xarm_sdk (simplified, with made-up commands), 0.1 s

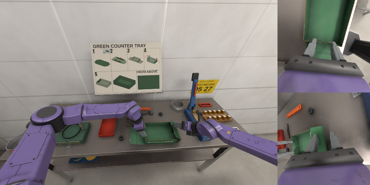R 541 -203 65, 52 42 -75, 15 -90 -40, 40. L 488 25 51, 5 -31 -95, -99 -16 0, 49. Base. Camera 133 11 627, 79 10 -60, 13 -99 0
right.set_servo_cartesian([541.2, -203.3, 64.6, -151.7, -31.9, -6.6])
right.set_gripper_position(365)
left.set_servo_cartesian([487.6, 25.5, 50.7, 179.8, -18.5, -80.5])
left.set_gripper_position(441)
base.move(0.0, 0.0, 0.0)

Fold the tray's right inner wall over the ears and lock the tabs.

right.set_servo_cartesian([538.9, -177.6, 59.4, -150.6, -31.6, -7.2])
right.set_gripper_position(311)
left.set_servo_cartesian([489.7, 26.2, 42.0, 179.9, -18.0, -80.3])
left.set_gripper_position(451)
